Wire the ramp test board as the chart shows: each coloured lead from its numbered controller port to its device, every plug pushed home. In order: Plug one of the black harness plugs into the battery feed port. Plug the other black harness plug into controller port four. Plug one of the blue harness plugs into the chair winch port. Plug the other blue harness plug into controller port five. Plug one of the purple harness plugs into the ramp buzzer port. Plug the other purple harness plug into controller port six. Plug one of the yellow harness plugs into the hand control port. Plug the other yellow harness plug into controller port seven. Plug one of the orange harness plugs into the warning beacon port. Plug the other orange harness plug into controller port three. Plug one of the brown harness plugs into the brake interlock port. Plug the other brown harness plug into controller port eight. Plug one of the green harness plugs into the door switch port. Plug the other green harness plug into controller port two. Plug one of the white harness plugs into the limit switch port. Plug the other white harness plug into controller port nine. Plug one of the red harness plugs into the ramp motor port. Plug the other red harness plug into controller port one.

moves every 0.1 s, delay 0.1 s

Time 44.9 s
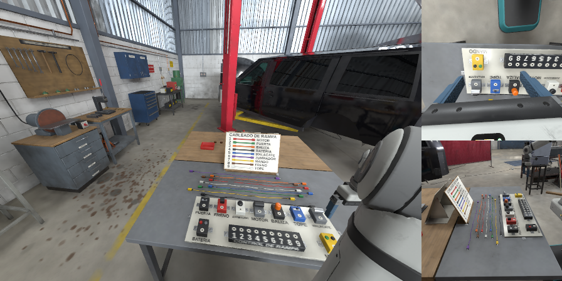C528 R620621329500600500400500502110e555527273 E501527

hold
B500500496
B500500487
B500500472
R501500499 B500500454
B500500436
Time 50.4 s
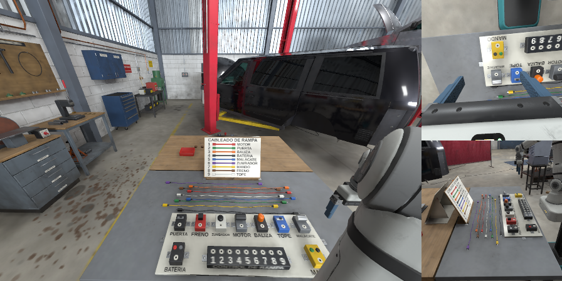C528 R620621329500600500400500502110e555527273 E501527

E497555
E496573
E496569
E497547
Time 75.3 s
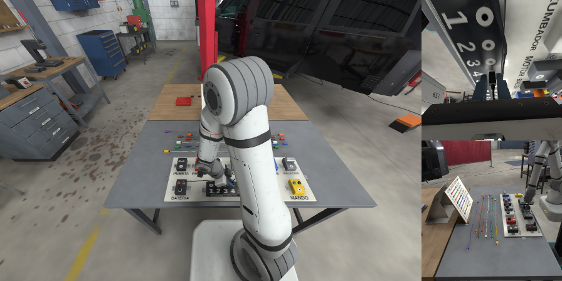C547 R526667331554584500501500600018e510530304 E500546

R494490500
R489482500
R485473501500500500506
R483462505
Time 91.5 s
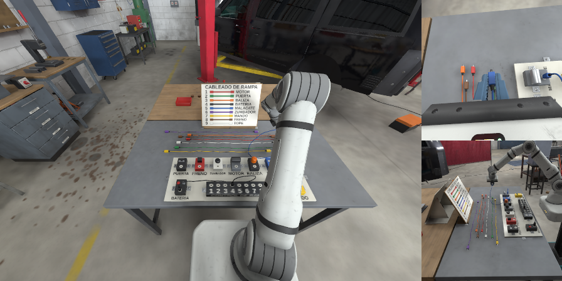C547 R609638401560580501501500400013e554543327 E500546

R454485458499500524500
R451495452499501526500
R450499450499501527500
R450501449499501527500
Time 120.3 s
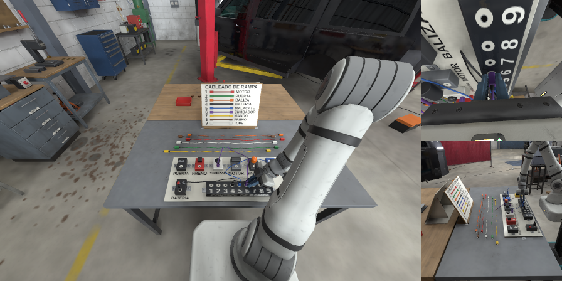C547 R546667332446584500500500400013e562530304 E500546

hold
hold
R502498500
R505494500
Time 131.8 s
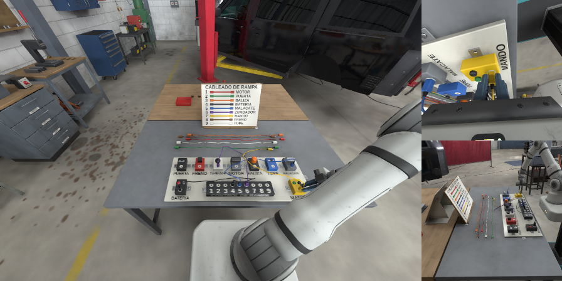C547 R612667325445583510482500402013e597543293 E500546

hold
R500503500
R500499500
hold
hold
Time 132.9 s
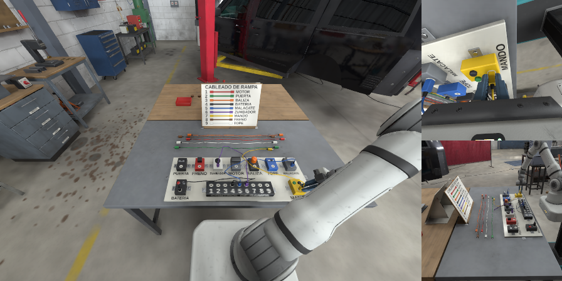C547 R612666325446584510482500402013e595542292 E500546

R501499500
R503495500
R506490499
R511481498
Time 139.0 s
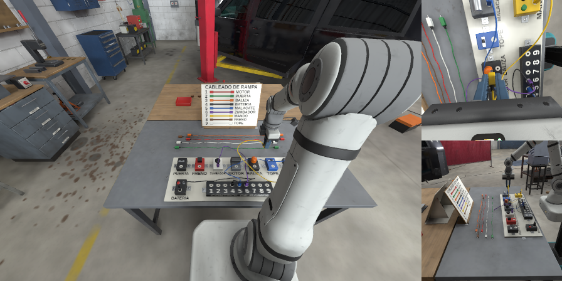C547 R567633362501600499494499400013e544521292 E500546

R473506437501497541500
R478517448501497533500
R483530460500498524500
R489543474499499513500
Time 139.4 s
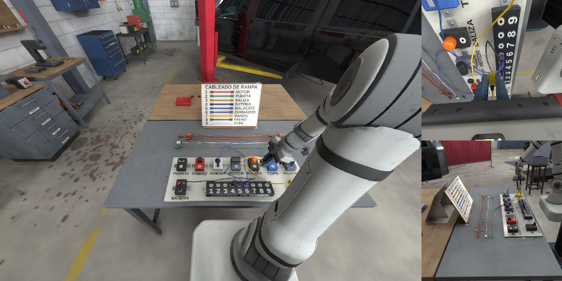C547 R558638338452588501498500400013e549519282 E500546

R493548484
R496540490
R498527493
R500513497
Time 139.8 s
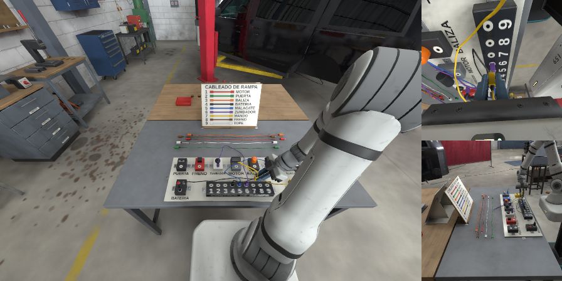C547 R555655332445584500499499400013e559524293 E500546

hold
hold
hold
hold
R500507500
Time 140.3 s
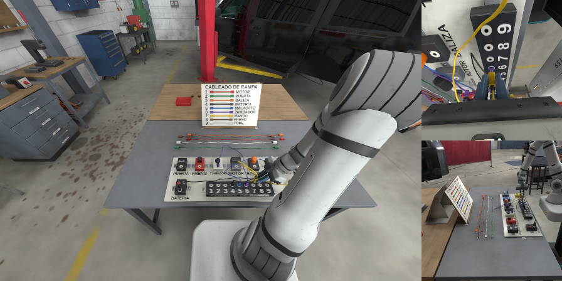C547 R555657331446584500499499400013e561526295 E500546

R500514500500499501500
R500519500
R500519501
R500516500
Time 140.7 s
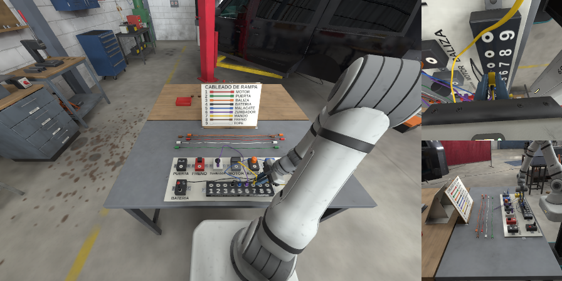C547 R555663331445583500500499400013e564528299 E500546

R500512500
R500510500
R500510500
R499509500
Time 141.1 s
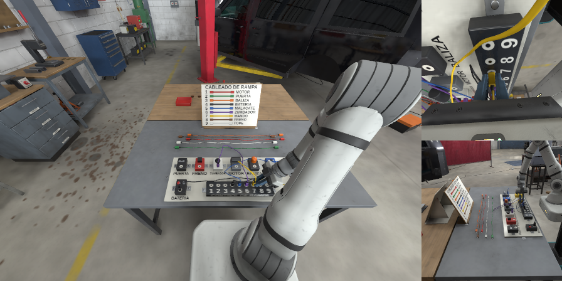C547 R555667332444583500500500400013e568531304 E500546

hold
hold
R500502500
R500499500
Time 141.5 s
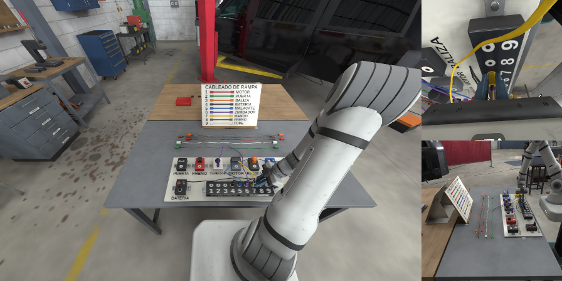C547 R555667332444583500500500400013e568532304 E500546

R500498500
hold
hold
R500498500501500500510
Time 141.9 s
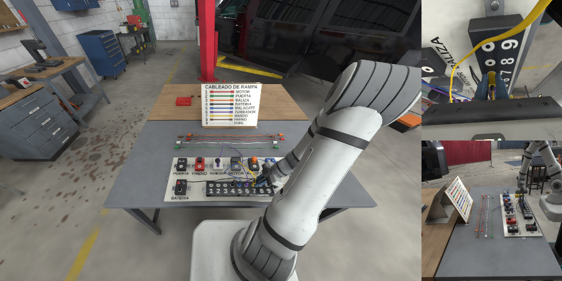C547 R555667331445584500500499400013e567531304 E500546

R500498500501500500505
hold
hold
R502498500
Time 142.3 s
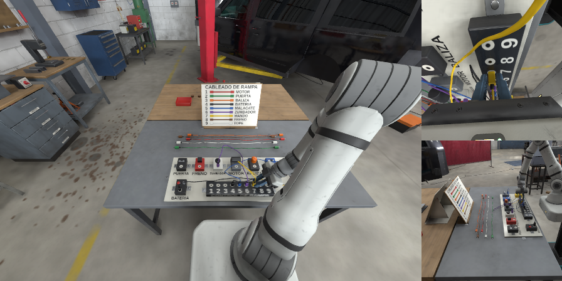C547 R555667332445584500500500400018e567531303 E500546

R504494500
R508487500
R513479500
R516469503500500500506
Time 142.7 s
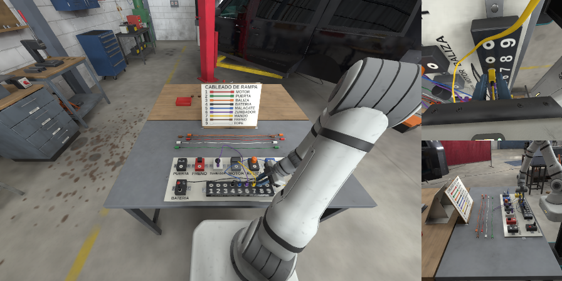C547 R558662332445584501500500400018e566529299 E500546

R516459506
R515451513499500499500
R515446520499500498500
R518453530500500493500
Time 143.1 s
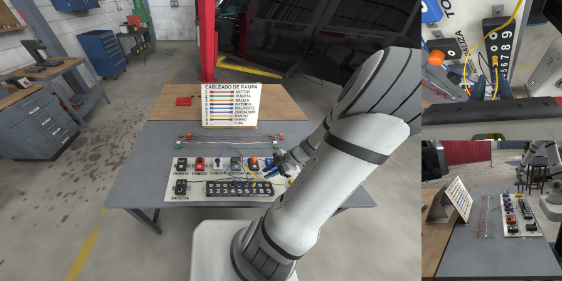C547 R564645335446584500499500400024e561524291 E500546

R524467542500500486500
R529482553500501479500
R533492560500501475500
R535497562500501472500
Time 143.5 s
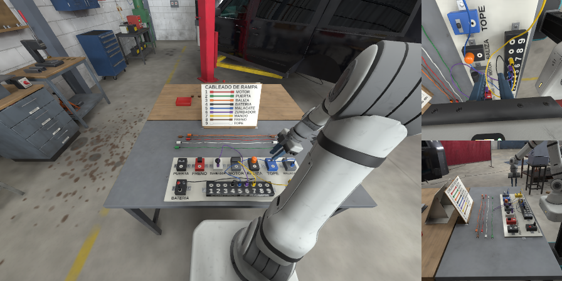C547 R574633353466594500499499400024e555522289 E500546

R536499564500500471500
R535500565501500471500
R535500565501501471500
R536500564501501471500
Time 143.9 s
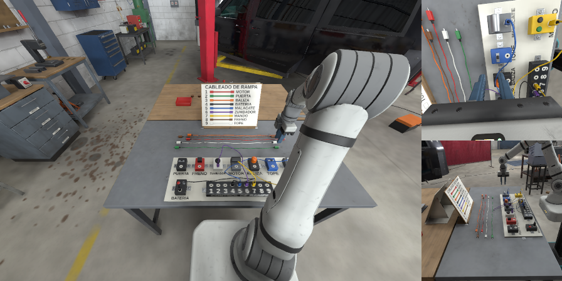C547 R589633378505600499498499400024e555527302 E500546

R536500564500501471500
R535501564500500471500
R534503563500500471500
R533511557500500473500
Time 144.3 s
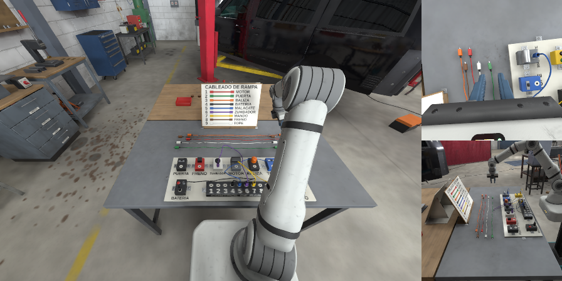C547 R603632404543590498497499400024e555538321 E500546

R531523549500500475500
R528537539500500478500
R524550531500500481500
R522556526500500484500
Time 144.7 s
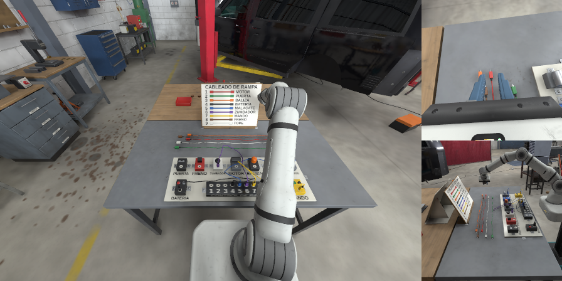C547 R616643422569572497495500400024e555558340 E500546

R521557524499500485500
R518548520499499487500
R513536514500499491500
R507520507500499495500
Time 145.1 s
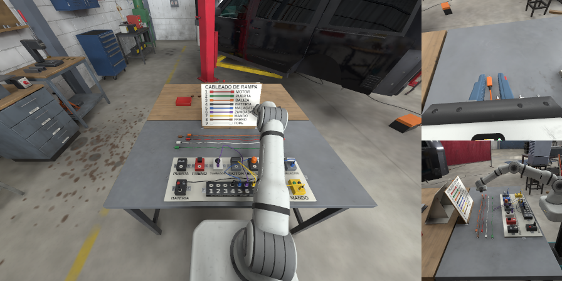C547 R624663431582557496495499400024e557583352 E500546

R503509502500500498500
R501503500500500499500
R500501499
hold
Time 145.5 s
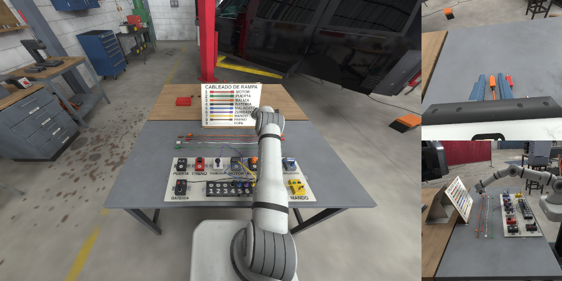C547 R625667433584555496495500400024e558591355 E500546

R500501500
R502505500500499500500
R504510500
R506515499500498500500
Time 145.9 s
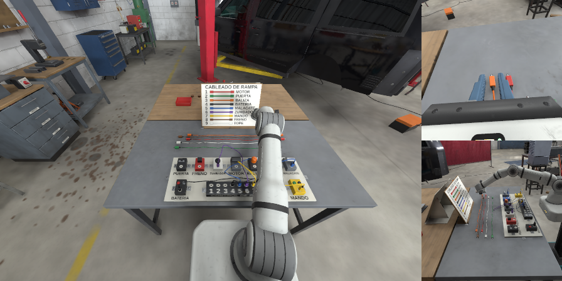C547 R625668433584555496496500400024e558591355 E500546

R506519500
R507521500500498500500
R506518500500498500500
R505512500
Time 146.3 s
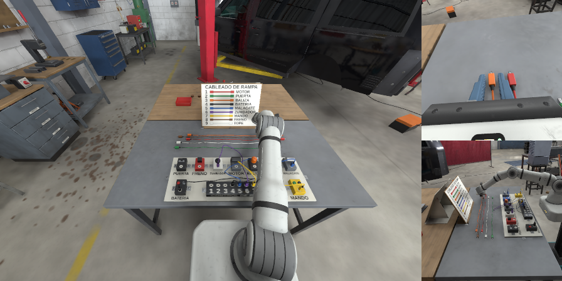C547 R628676433584555498498500400024e560595356 E500546

R503507499
hold
hold
R500499500500499500476
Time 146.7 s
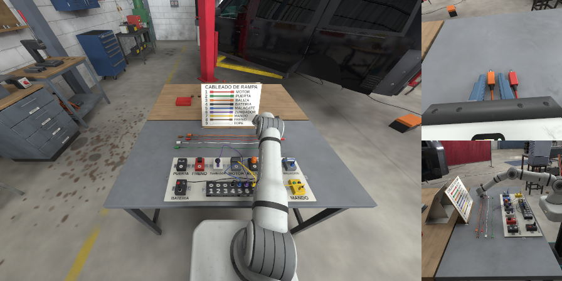C547 R629678433584555499499500400024e561598356 E500546

hold
R500500500500500500500
hold
hold
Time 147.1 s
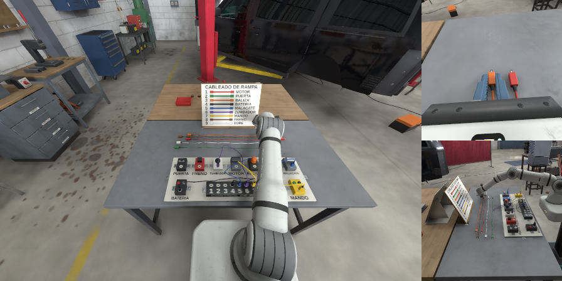C547 R629678433584555499499500400013e561597356 E500546

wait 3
R498494500
R496487499500500501500
R490472497500500504500
R483460493500501507500
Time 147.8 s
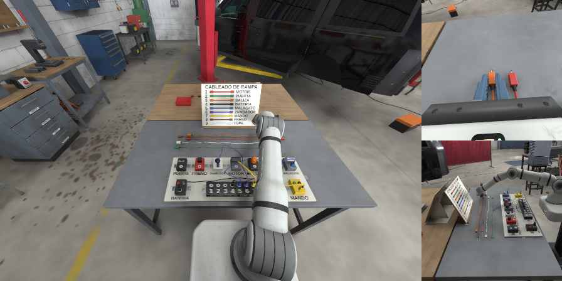C547 R628676433584555499499500400013e560595355 E500546

R475446489500502512500
R470441485500502515500
R467437483500502518500
R466439481500503519500
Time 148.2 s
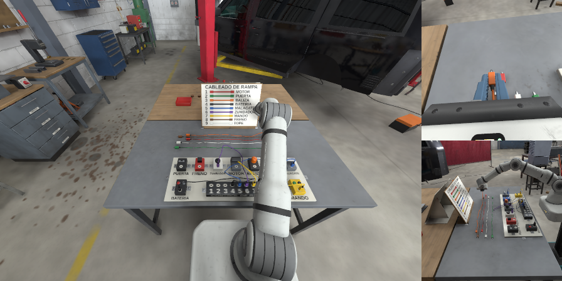C547 R619657429575566499498500400013e557574349 E500546

R465448476500503522500
R463460468500503524500
R462476455501504529500
R460489445502504533500
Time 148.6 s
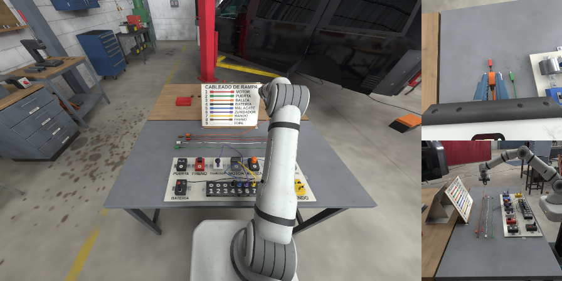C547 R605635419553585497495500400013e554553336 E500546

R460498440502504536500
R458500438502504537500
R458501438503505537500
R458501438504505536500
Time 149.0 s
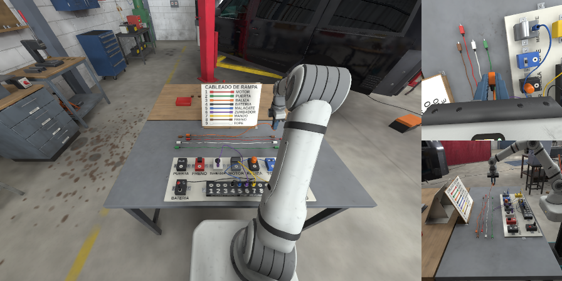C547 R588633396509600499490500401013e556536317 E500546

R459503439504504535500
R460506442504503534500
R467517453503503527500
R475530464502502519500
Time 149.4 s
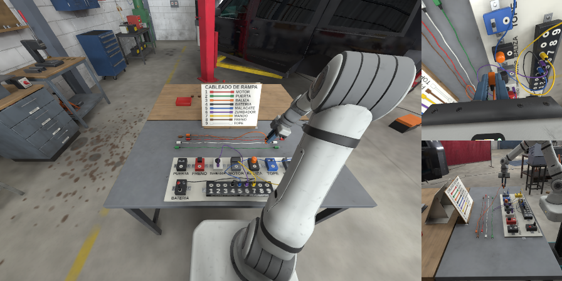C547 R572634372462592507484501401013e558527301 E500546

R484543477501501510500
R490548485
R494541491500500501500
R497528494
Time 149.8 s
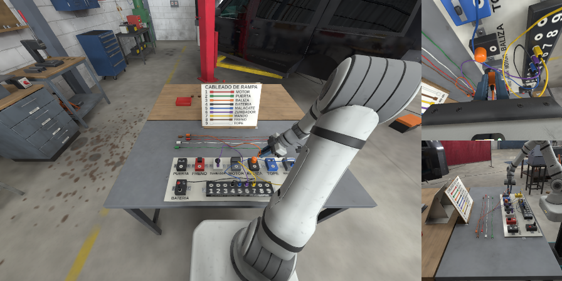C547 R564649361447584510482500402013e563530304 E500546

R499513497
hold
hold
hold
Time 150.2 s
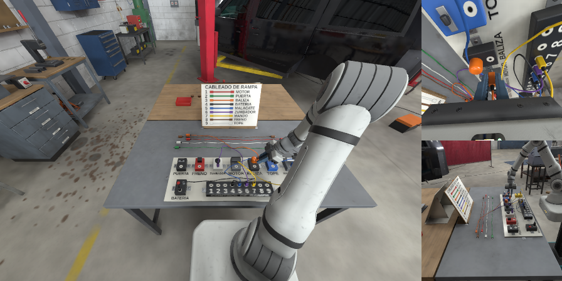C547 R563657360446584510482500402013e565533307 E500546

R500507500
R500514500
R501519501
R501519501
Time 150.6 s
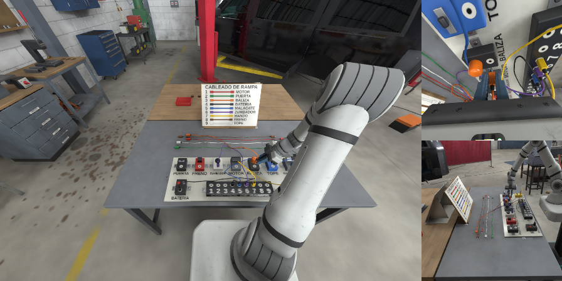C547 R563660360446584510482500402013e567534309 E500546

R500516500
R500512500
R500510500
R500511500
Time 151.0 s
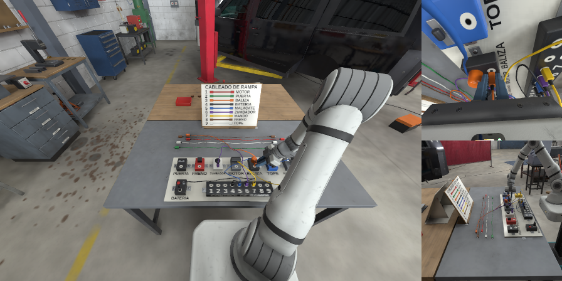C547 R563666360446584510482500402013e569537313 E500546

hold
hold
R500502500
R500499500
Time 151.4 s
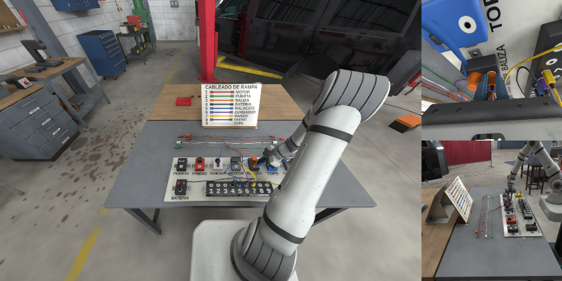C547 R563667360445583510482500402013e570538314 E500546

R500498500
hold
hold
R500498500500500500510
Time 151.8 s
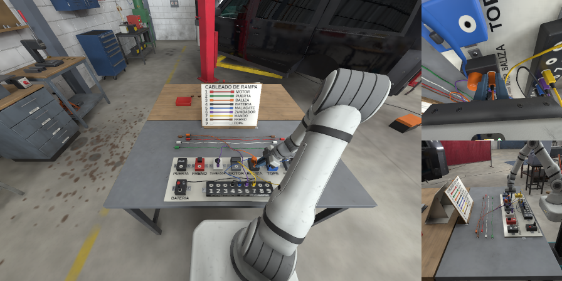C547 R563667360447584510482500402013e569538313 E500546

R500498500500500500505
hold
hold
R502498500
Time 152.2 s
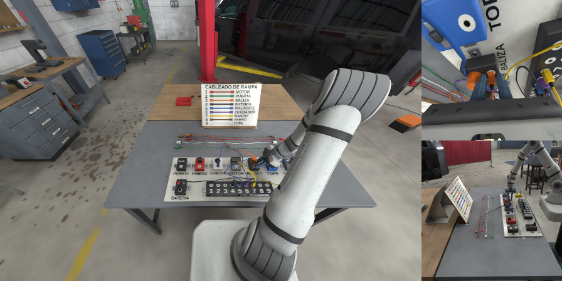C547 R563666360447584510482500402018e569538313 E500546

R504494499
R508486498
R512478498
R512467500500500500506
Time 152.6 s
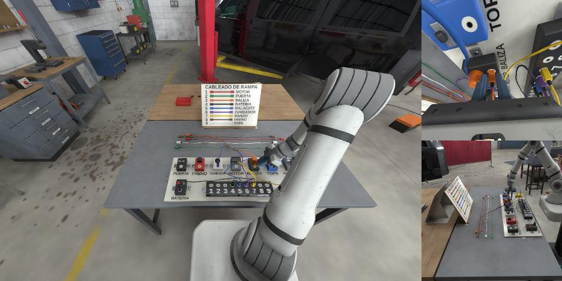C547 R565664360447584510482500402018e569536311 E500546

R506457503
R495449508500500499500
R483446514499502497500
R471454522498505492500
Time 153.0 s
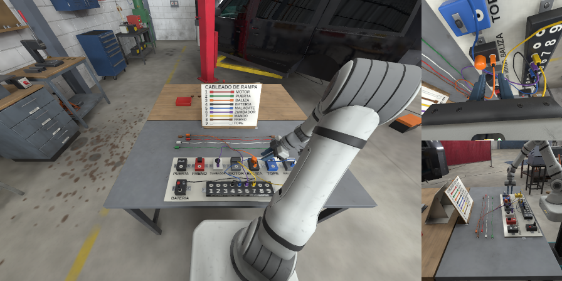C547 R567647361447584510482500402024e564529302 E500546

R460469530497509486500
R451484536495514481500
R447494538493518478500
R450498537491523479500
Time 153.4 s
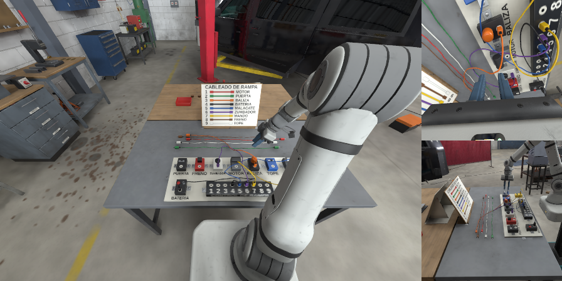C547 R552634372464593511470499405024e548523296 E500546

R455499533491529482500
R460499530491534485500
R460499529489540487500
R458500530486545488500
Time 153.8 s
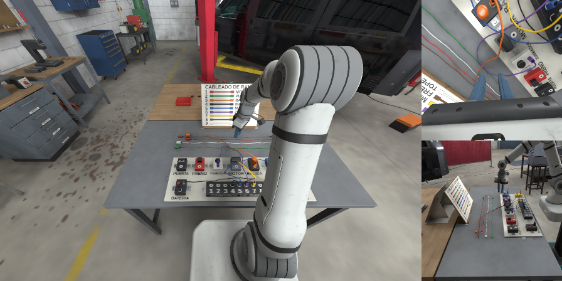C547 R533633386494600505437500423024e536526304 E500546

R456500531483548490500
R456500531482548493500
R456500531481548496500
R456500531481548499500
